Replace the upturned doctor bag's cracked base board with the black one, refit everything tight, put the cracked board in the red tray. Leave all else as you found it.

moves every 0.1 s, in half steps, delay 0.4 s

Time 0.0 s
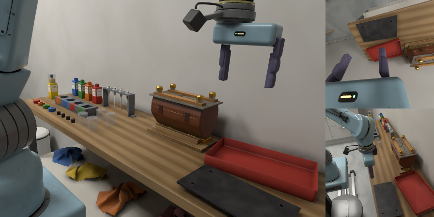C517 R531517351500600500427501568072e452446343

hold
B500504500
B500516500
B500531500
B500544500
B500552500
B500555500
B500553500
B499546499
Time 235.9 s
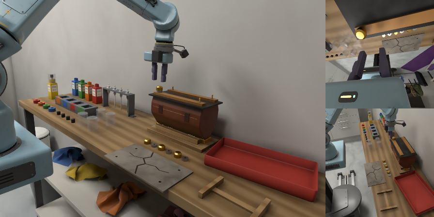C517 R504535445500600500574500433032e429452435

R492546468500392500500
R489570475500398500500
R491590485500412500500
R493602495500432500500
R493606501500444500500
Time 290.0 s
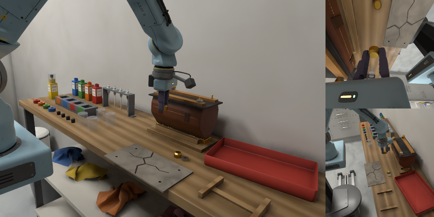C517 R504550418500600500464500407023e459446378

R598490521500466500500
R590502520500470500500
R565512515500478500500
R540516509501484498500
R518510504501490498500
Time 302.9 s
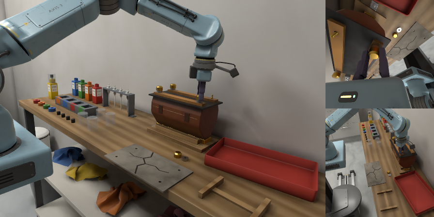C517 R534545424500600501486501401024e457470433

R502504496500496500509
R502504496500488500500
R504502495500452500500
R511500496500410500500
R513498499500388500500
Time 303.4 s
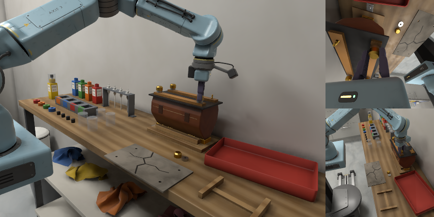C517 R534545424500600500473500404026e456471434

R513498506501384498500
R513500510501382498500
R510500511500384500500
R510498513500382500500
R504500515501384498500
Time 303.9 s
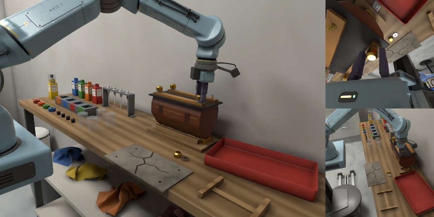C517 R536545423500600500530500405033e459468428

R502500516501382498500
R498500514500384500500
R494500513500384500500
R492500514500382500500
R489498510500382500500
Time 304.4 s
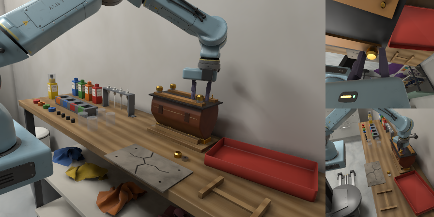C517 R539545426500600500599500485033e463464418

R488500508500382500500
R485500504501384498500
R483500504501382498500
R484498497500382500500
R485500495500384500500
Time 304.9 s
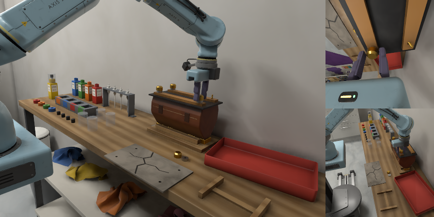C517 R537545430500600500566500575033e465461410

R488500493500386500500
R489500491500386500500
R492500488500388500500
R493500486501390498500
R497500486503392499500
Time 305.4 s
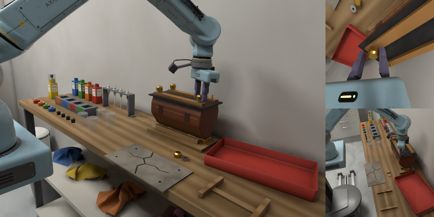C517 R533545430500600500463500593033e466458401

R500500485500392500500e515504456
R504500486500394500500
R506500487500394500500
R509500489500394500500
R511500490500396500500
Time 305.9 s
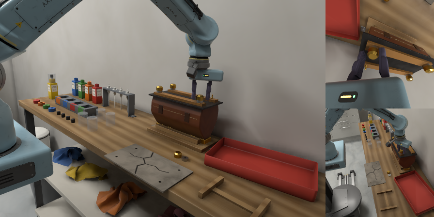C517 R531545427500600500400500502033e467456391

R512500492502400501500
R512500499502398501500
R512500503500398500500
R509500504500426500500e515520480
R504500502500466500500
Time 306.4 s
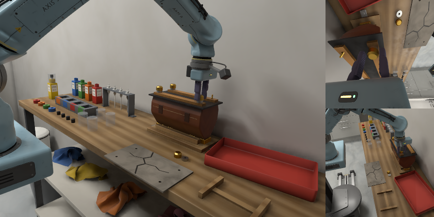C517 R533545423500600499445500417033e472459382

hold
hold
hold
R501500498500502500467
R500500500500506500500
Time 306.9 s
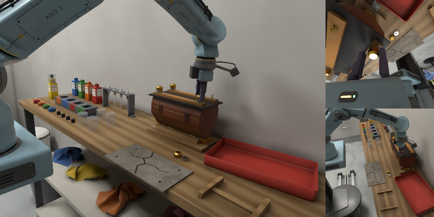C517 R535546423500600500514500401033e475464377

R499500502500516500500
R496500500500548500500
R492500499500582500500
R491500500500600500500
R490500502500604500500
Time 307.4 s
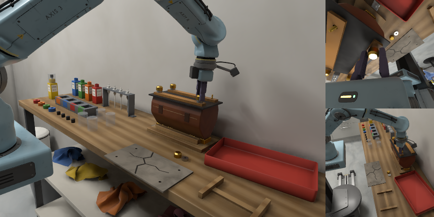C517 R535545423500600500513500401027e475464377

R491500505500604500500
R493500506500606500500
R494500508497606501500
R498500510497608501500
R500500511499608502500e492496527
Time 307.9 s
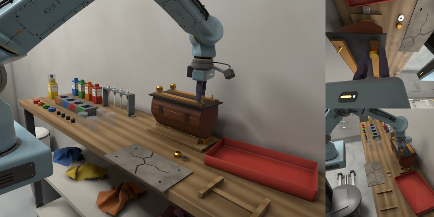C517 R533545424500600500444500417023e472460381

R502500510500610500500
R504500511499610502500
R507500510499612502500
R509502508499610502500
R512502507500614500500
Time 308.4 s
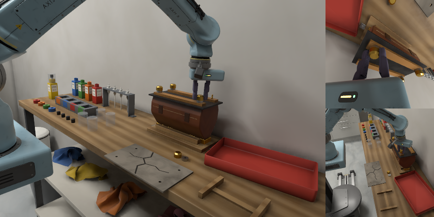C517 R532545427500600500400500504023e469457389

R514502504500616500500
R514502502499618502500
R515502500499618502500
R515502496500618500500
R514502493498618499500
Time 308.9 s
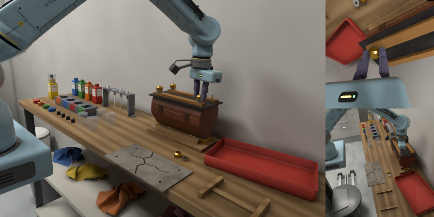C517 R533545429500600500453500588023e466458399

R513502490499618502500
R511502490499616502500
R508502486499616502500e496510524
R506502485497614501500e494510524
R504502486499616502500
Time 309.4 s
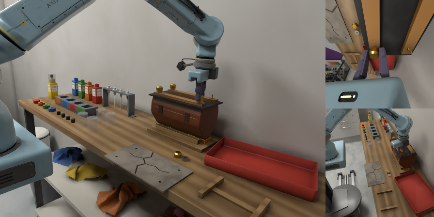C517 R536545429500600500559500581023e465460409

R500502485499616502500
R497502486499618502500
R495502487499618502500
R493504490499618502500
R491504492499618502500
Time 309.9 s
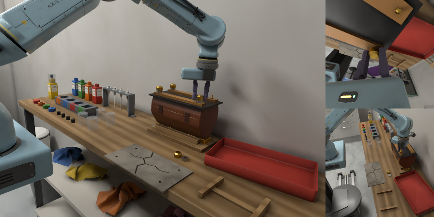C517 R538545427500600500600500495023e463462416

R490504493499618502500
R488504497499616502500
R492504499499580502500
R496502498499532502500
hold
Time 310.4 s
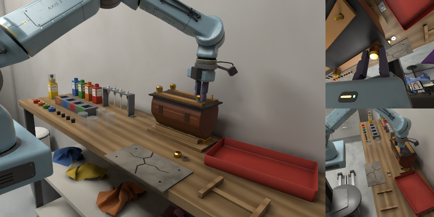C517 R536545424500600500530500405024e459466426

hold
R502502496500490500510
R502502495500474500500
R507502494498436499500
R512502499500400500500
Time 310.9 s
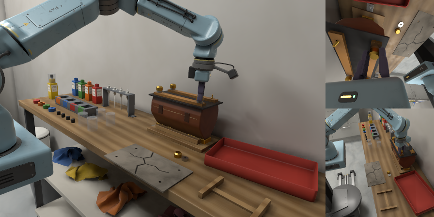C517 R534545424500600500473500404023e456469432

R514500502500386500500
R514498504501384498500
R510498511501384498500
R510498513501384498500
R504500515500384500500
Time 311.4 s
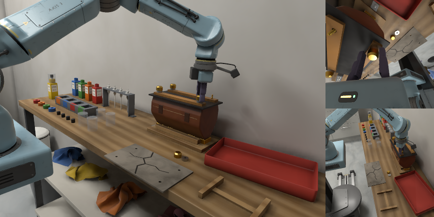C517 R536546423500600500519500402033e459467427

R498500514500390500500
R499500508500432500500
R499500502500478500500
hold
R497500501500500500500
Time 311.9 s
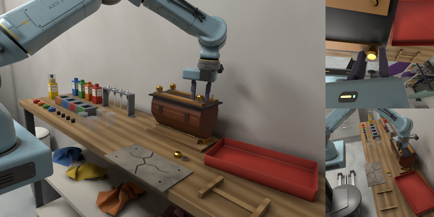C517 R538546426500600500596500472033e463464417

R500500500500502500466
R500500500500510500500
R499500497500526500500
R499502493500564500500
R500502491499600502500e493506521
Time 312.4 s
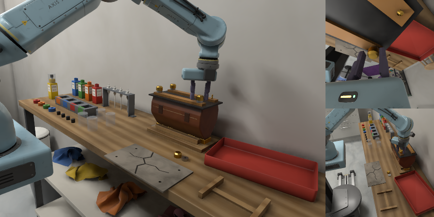C517 R538545427500600500600500503033e463463415

R496502489499616502500e491508526
R494502489500620500500e486512533
R492502492500620500500e483514538
R492502494500618500500e484518541
R489502495499620502500
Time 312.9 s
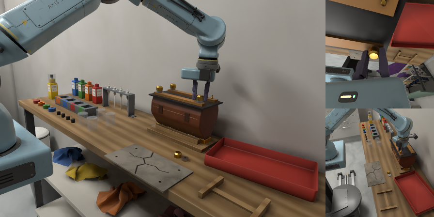C517 R537545426500600500591500459024e462463418

R488502497499612502500
R494500499500570500500
hold
hold
hold
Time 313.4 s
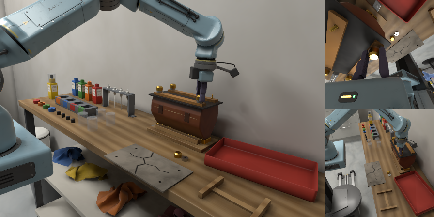C517 R535546424500600500504500400024e458467429

R501500498500502500510
R501500498500502500508
hold
hold
R498492499
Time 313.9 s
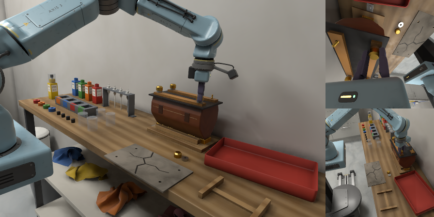C517 R534545424500600500474500404023e456469432

R498474495e493496506
R500460491500478500500e493488497
R502460490500440500500
R502466481500412500500
R500476474501400498500
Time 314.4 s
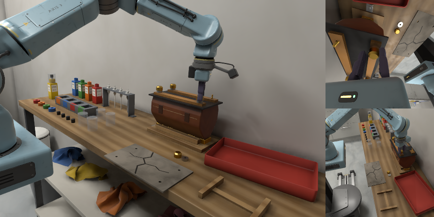C517 R534544423500600500473500404031e456469432

R497486472501394498500
R495492472500392500500
R492498474500392500500
R490504474500392500500
R487508475501392498500
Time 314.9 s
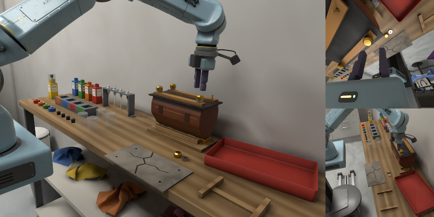C517 R534535418500600500540500408031e456461424

R485512478501392498500
R483520479500392500500
R480530480500394500500
R481548483500396500500
R483566488500402500500
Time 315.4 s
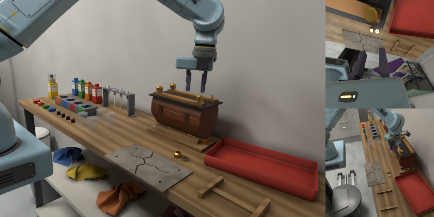C517 R531536411501600500599500487031e456453411

R487586494500418500500
R491600500501434498500
R492604503501446498500
R495600502498452499500
R495582502498460499500
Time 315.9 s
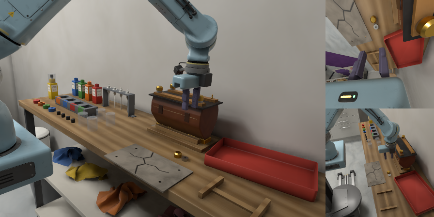C517 R526549407500600500568500573031e459451401

R495562502500470500500
R497536501500484500500
R501514498500494500500
R500502500
hold
